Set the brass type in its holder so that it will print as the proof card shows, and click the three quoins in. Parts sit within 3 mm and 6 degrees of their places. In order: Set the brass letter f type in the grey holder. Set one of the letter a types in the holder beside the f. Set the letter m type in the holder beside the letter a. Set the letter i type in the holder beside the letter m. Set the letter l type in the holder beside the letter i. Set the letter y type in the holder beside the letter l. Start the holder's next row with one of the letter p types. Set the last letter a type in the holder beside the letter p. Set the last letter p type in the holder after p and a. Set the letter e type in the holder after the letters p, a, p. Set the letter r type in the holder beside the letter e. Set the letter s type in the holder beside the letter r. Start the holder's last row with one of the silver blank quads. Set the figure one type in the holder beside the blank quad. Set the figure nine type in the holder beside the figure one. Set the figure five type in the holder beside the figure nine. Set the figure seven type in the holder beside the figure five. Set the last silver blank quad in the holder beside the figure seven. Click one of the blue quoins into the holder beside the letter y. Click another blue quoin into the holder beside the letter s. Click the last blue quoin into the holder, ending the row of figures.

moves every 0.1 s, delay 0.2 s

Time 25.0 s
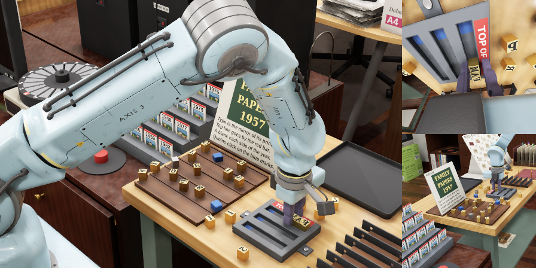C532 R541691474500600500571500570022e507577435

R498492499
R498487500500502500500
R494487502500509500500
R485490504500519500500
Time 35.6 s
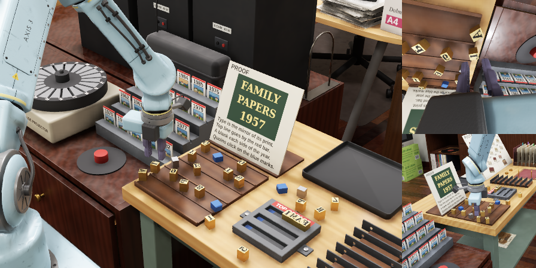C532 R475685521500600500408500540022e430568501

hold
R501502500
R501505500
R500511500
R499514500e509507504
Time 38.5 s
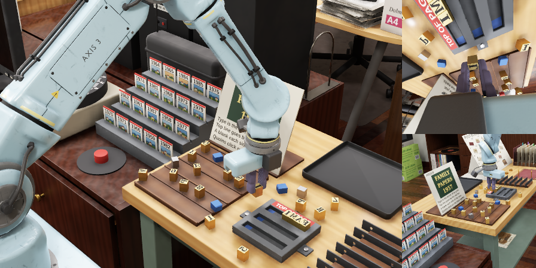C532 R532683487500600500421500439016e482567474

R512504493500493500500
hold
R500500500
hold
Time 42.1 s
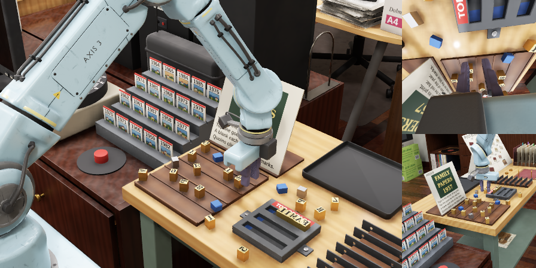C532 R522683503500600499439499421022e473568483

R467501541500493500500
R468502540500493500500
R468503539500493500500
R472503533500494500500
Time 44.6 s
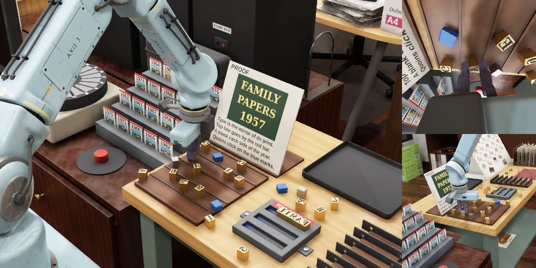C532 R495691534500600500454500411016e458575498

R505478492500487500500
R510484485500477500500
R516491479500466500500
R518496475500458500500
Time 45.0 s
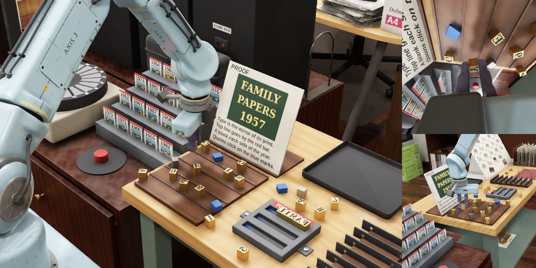C532 R496682532500600500467500405016e459568492

R519499472499455500500
R520499472499454499500
R520500470500454500500
R521500470500454500500
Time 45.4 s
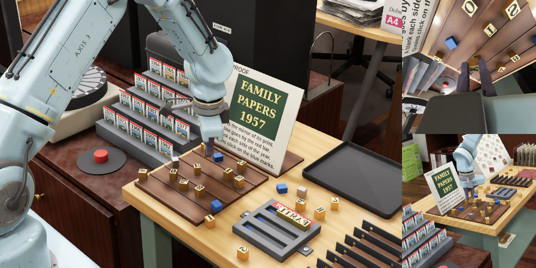C532 R505681521500600500530500405016e471565481

R522500469500453499500
R520500469500454499500
R521500469499454500500
R522500469499454500500
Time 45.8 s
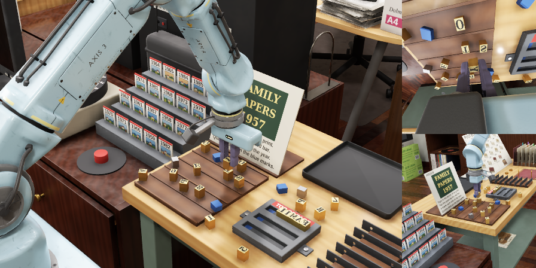C532 R514681508500600500585500447016e483564468

R523502468500454500500
R523504468500454500500
R523506469500454500500
R522506472500458500500
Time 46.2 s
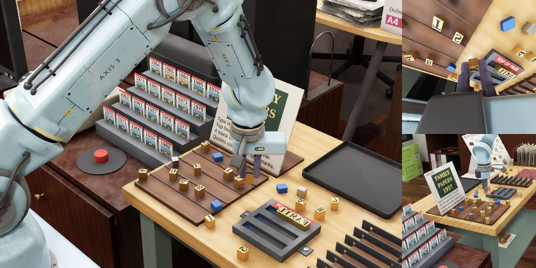C532 R524681494500600500599500514016e494565453

R518506478500467500500
R513506485500477500500
R506503492500488500500
R502502497500495500500
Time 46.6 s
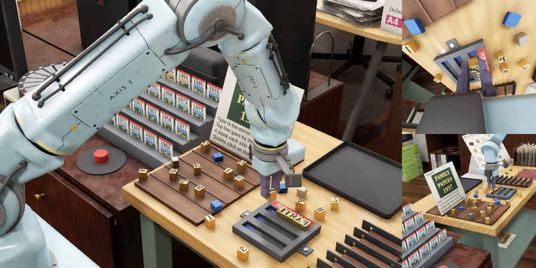C532 R533684484500600500576500565016e501569442

hold
R500500500
hold
hold
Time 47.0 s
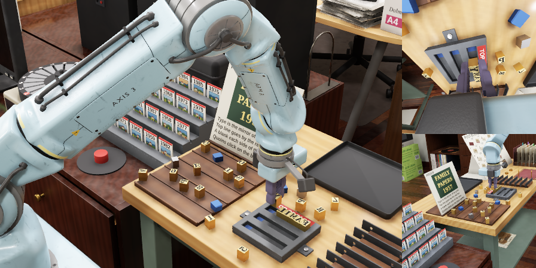C532 R534685482500600500571500571016e501570441

hold
R500501500
R500502500
R500504500
R500507500
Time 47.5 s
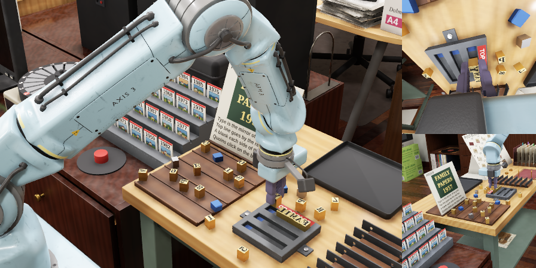C532 R534685482500600500571500570016e501570441

R500509500
R501510500
R501509500
R501508499
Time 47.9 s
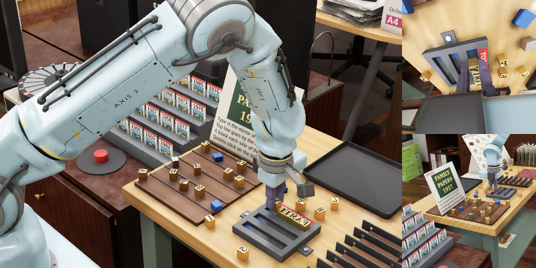C532 R534689482500600500571500570016e503573442

R501505499
R501502499
R500501499
hold
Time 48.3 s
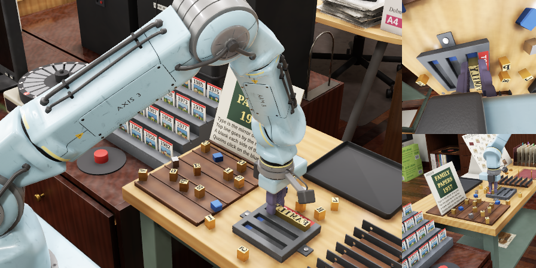C532 R534691482500600500571500570016e504574442

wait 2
R501500500500500500510
R501500500500500500506
hold
R500500500
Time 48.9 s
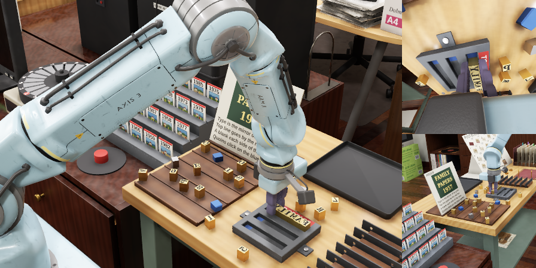C532 R534691482500600500571500570022e504574442

R500499500
R499497499
R499493499
R500488500500502500500
R502487502500509500500
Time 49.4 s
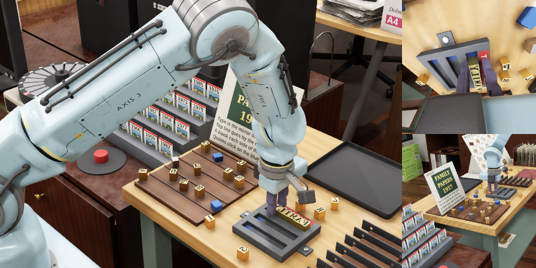C532 R534690482500600500571500570022e503573442

R505490504500518500500
R508494507500528500500
R511498509500538500500
R513500510500544500500
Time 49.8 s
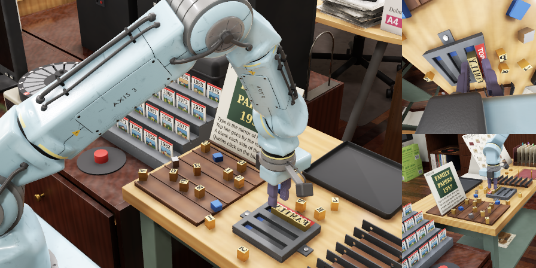C532 R535686483500600500583500555022e501571444

R515501510500546500500
R515502510500546500500
R515504510500544500500
R513504509500537500500
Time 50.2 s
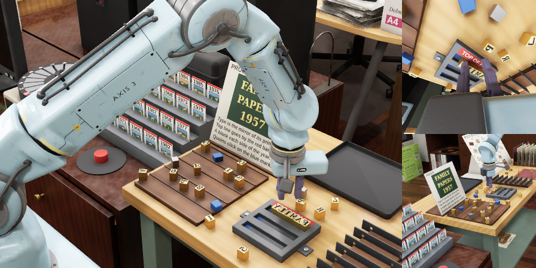C532 R541685487500600500600500492022e500573452

R510503506500528500500
R506502503500517500500
R503502502500508499500
hold
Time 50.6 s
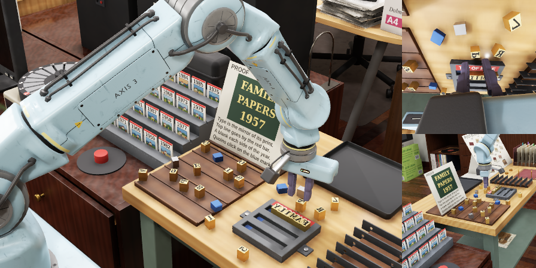C532 R546687490500600500583500444022e500577457

hold
hold
hold
R500502500
R500505499
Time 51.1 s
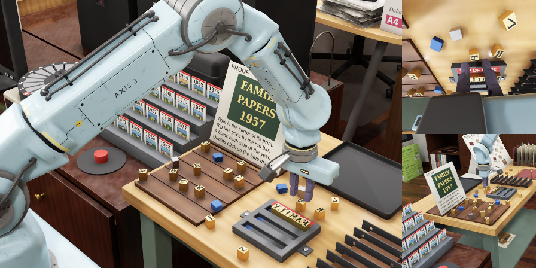C532 R547688491500600500581500441022e500577458

R500510499
R501513499
R501511500
R501507499500500500490
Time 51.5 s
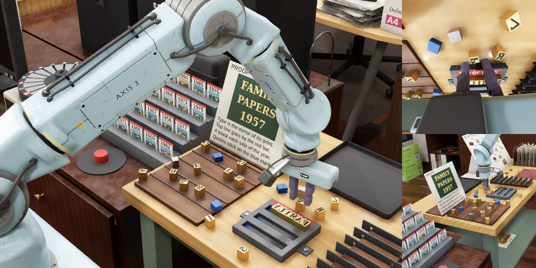C532 R547691490500600500581500441022e501579458

hold
hold
R500500500
hold
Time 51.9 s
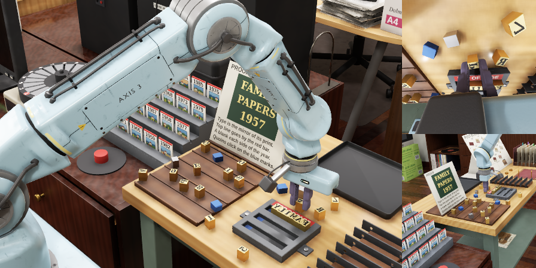C532 R547693490500600500581500441017e502580459

R500500500500500500494
hold
R500497500
R500493500
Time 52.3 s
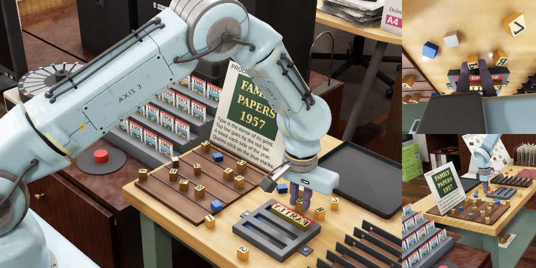C532 R547693490500600500581500441016e502581459

R500485500500501500500
R499478498500504500500
R498478494500513500500
R497482490500523501500
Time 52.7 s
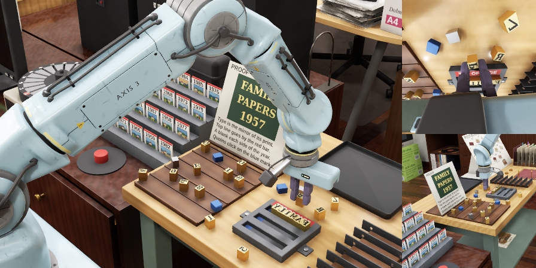C532 R547687490500600500579500439016e500576458

R497490486501533501500
R496496482500540500500
R496499480500544500500
R496500480500545500500
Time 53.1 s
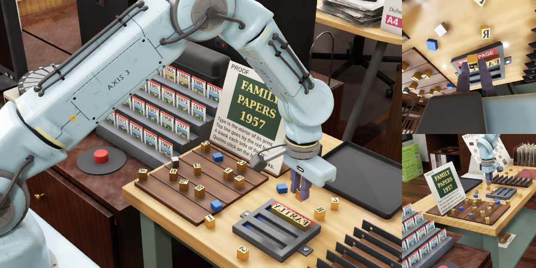C532 R546682484500600500543500410016e496571458

R496501478500546500500
R496502478500545500500
R496502478500544500500
R496503479500542501500
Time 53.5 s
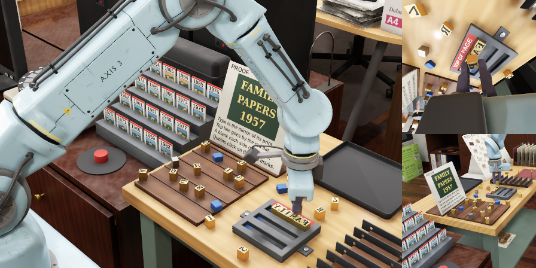C532 R544683474500600500476500403016e493568459

R497504484501532501500e500500499
R498504489500522500500e501500497
R499502493500512500500e501500499
R499501498
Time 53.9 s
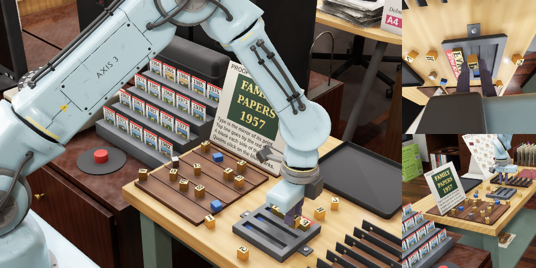C532 R543684467500600500432500427016e492568460

hold
hold
hold
hold
R500502500
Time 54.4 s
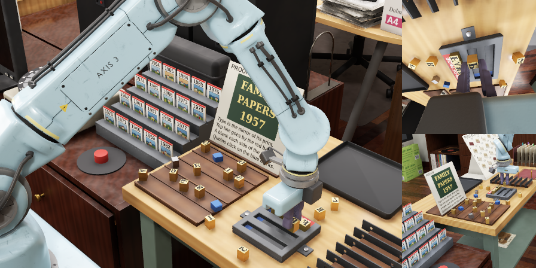C532 R543684466500600500429500429016e492568460

R500505500
R500508500
R500509501
R500510501
R501510500
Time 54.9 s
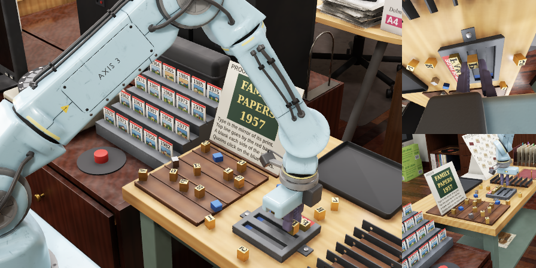C532 R543687466500600500429500429016e494570460

R501508499
R501505499
R501503499
hold
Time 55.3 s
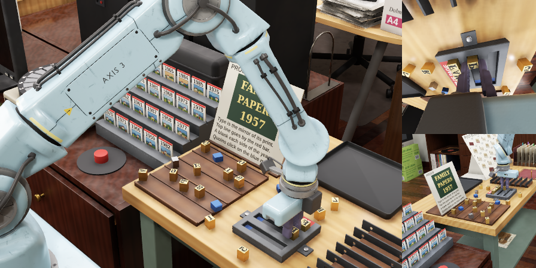C532 R543691466500600500429500429016e496573460

hold
R501501499500500500510
R501501499500500500506
R500501499
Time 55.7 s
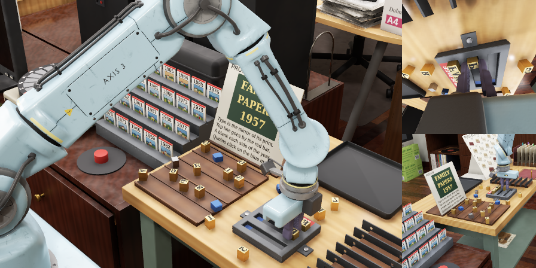C532 R543691466500600500429500429019e496573460

hold
hold
R500498501
R501494501
R501488501
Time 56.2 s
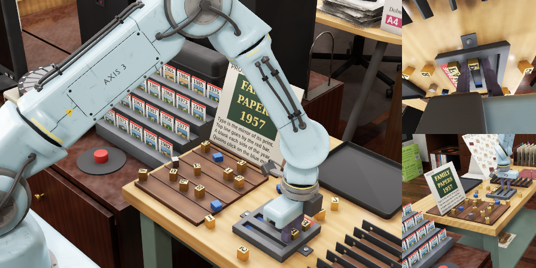C532 R543691466500600500429500429022e496573460

R499483501500501500500
R494484504500502500500
R488488508500504500500
R478494516500508500500
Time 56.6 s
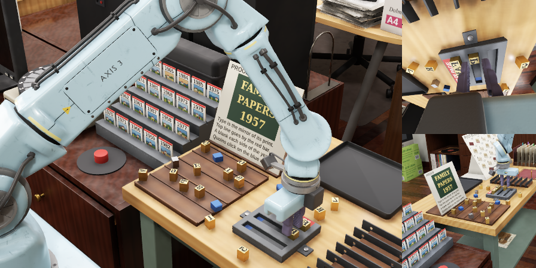C532 R543686467500600500429500430022e492569461

R467498523500512500500
R459500528500514500500
R457500529500515500500
R457500529500516500500
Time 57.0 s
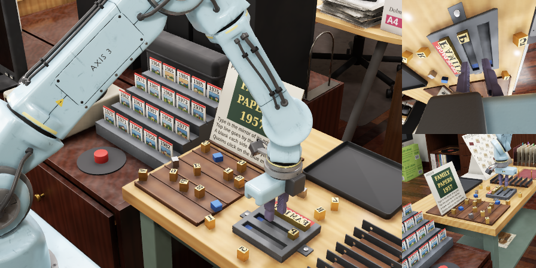C532 R531683474500600500420500441022e483564468

R456500530500516500500
R455500530500516501500
R456500530500515501500
R455500530500515500500
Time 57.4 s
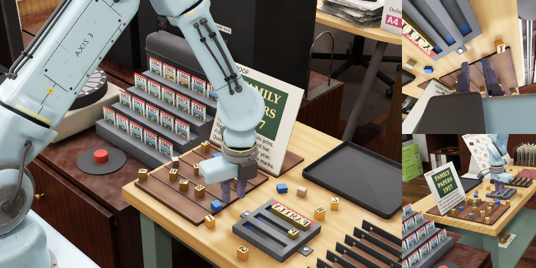C532 R512683487500600500408500462022e469561479

R455500530500516500500
R456500530500516500500
R456501530500515501500
R455503530501515501500
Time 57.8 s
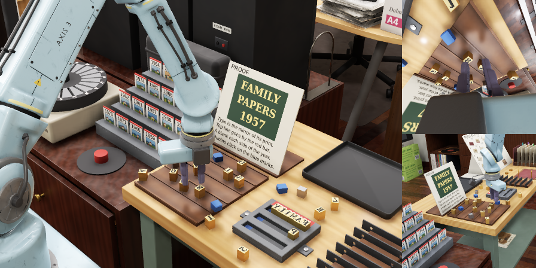C532 R492683500500600500401500485022e452560488

R459504527500514500500
R468503521500511500500
R477503515500507500500
R490502507500504500500
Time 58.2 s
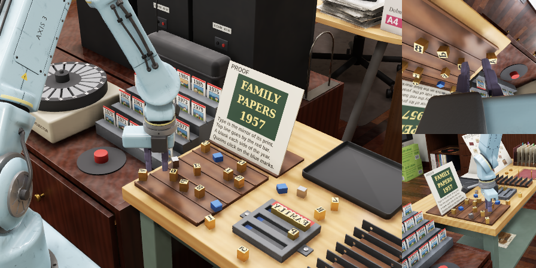C532 R474684512500600500400500507022e435561495

R496501503
hold
hold
hold
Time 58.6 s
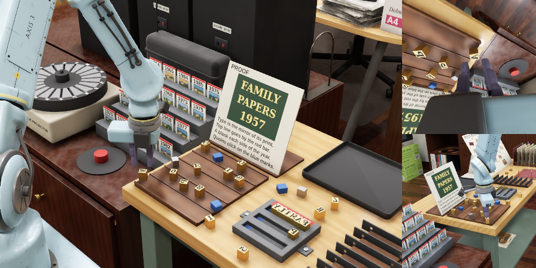C532 R469685514500600500401500512022e432562496

R500502500
R500506500500501500500
R500511501
R499513501
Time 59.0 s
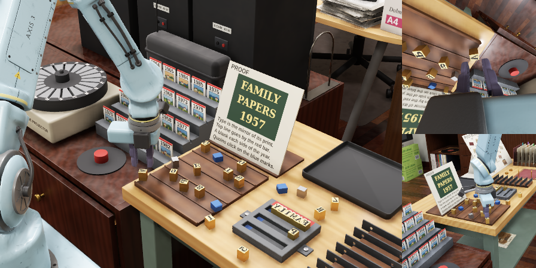C532 R469686514500600500401500512022e433563497

R499511500
R499507500
R500503500
R500501500
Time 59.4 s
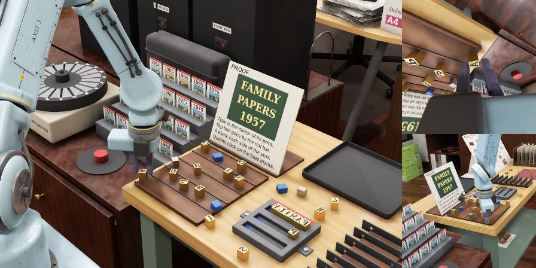C532 R469691514500600500401500513022e435566499

hold
R500500500500500500490
hold
hold
hold
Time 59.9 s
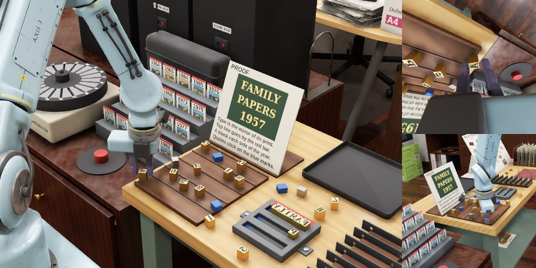C532 R469691514500600500401500513017e435566499

hold
R500497500500500500494
R500493500
R501485499
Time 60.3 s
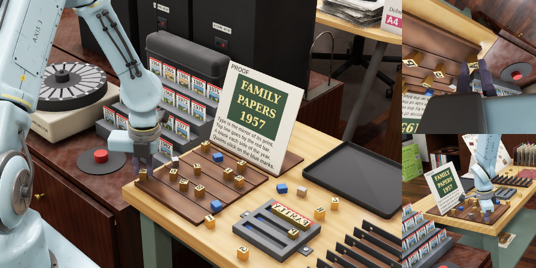C532 R469691514500600500401500513016e435566499

R504479497500498500500
R513479491500495500500
R523483484500492500500
R535490477500488500500
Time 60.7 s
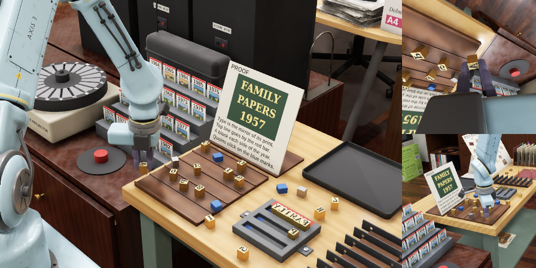C532 R470684514500600500401500511016e434561495

R543496472500484500500e543495481
R546500470500483500500e547498479
R546500470500484500500
R546500470500483500500
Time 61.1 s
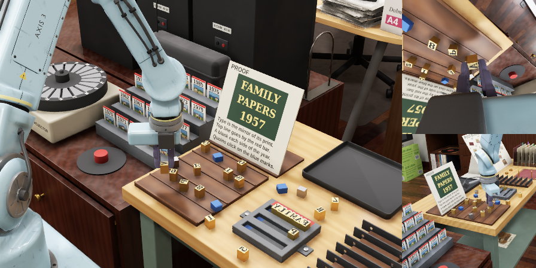C532 R486680503500600500400500490016e450558487

R547500470500483500500
R547500469499483499500
R546500469499483499500
R546502469500483500500
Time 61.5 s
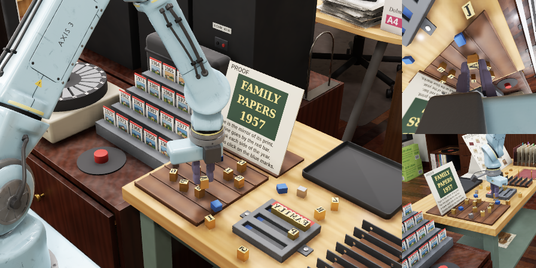C532 R507680491500600500406500466016e467559478

R546504469500484500500
R545506470500484499500
R541506472500484499500
R532506478500488500500
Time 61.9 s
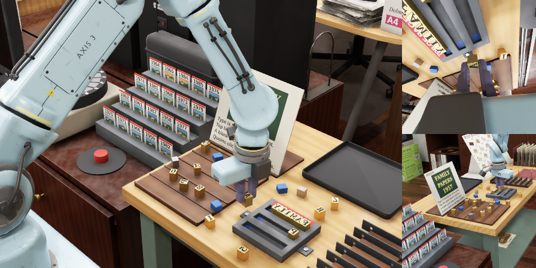C532 R527682477500600500418500443016e483563468

R522505485500492500500
R511503493
R504502497
R501501500
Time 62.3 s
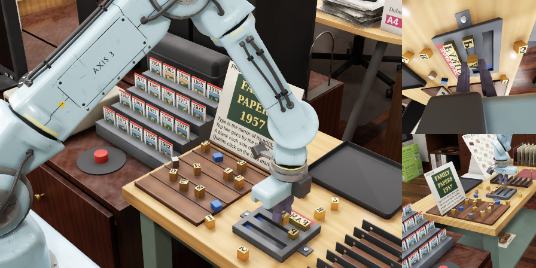C532 R540684469500600500429500430016e490567462

R500500500500499500500
hold
hold
hold
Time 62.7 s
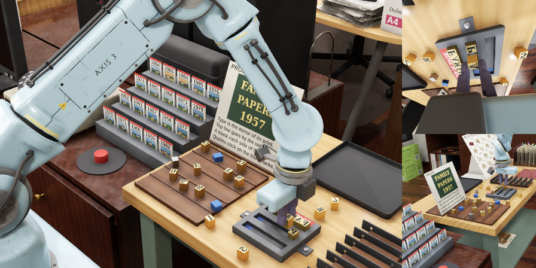C532 R540685469500600500429500429016e491568462

hold
hold
R500500501
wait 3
R500501500
R500502500
R500504500
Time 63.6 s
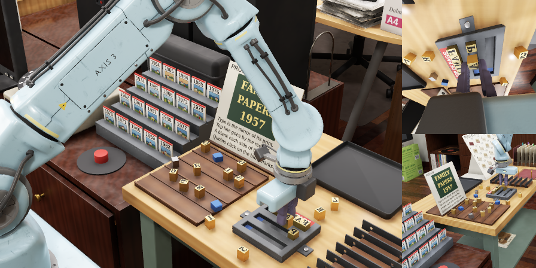C532 R540685469500600500429500429016e491568462

R500507500
R500509500
R500510500
R500510500
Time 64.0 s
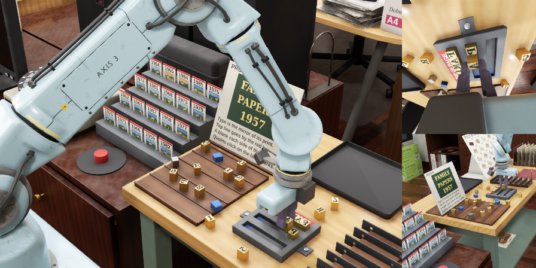C532 R540688469500600500429500429016e492570462

R501508499
R501505499
R501503499
hold
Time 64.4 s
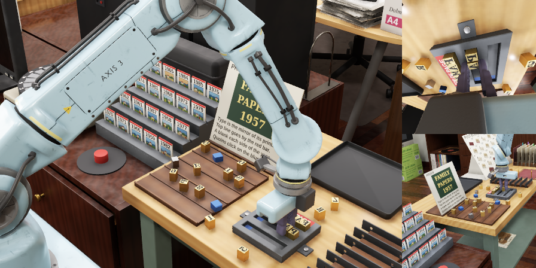C532 R540691469500600500429500429016e494572463

hold
R500501500500501500510
R500501500500500500506
hold
hold
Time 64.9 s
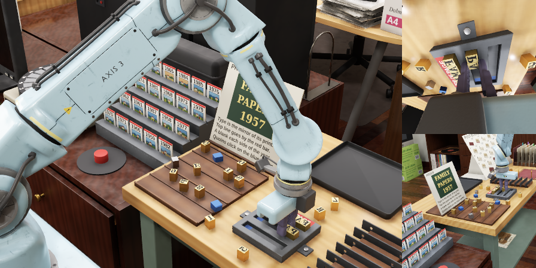C532 R540691469500600500429500430019e494572463

R500498500
R501496501
R500491501
R498485502500499500500
